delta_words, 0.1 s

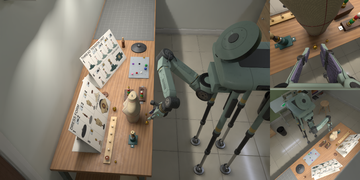R 83 1251 872, -45 86 23, 45 0 89, 34. Base. Camera 1360, -2 75 66, 100 2 0

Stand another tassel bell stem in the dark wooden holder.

R left 9 down 21 away 5 B500500500
